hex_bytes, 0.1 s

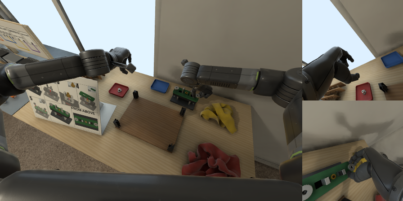R 259 526 392, 0 100 0, 98 0 20, 22, tips 14 28 124, 24 64 125, 6 65 126, -9 40 58, -22 39 53. L -111 373 449, 8 93 35, -24 36 -90, 26, tips 15 -18 125, 15 -75 126, 6 -43 74, -10 -40 66, -21 -39 60. Base. Head 2 55. Camera 625, 0 83 56, 100 0 0

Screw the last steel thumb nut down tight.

7FB80780280480057FBD38008008008008008008008008008008008008008008008078037FB800800800BA4800800800800800800800800800800800800800800800800800800800800
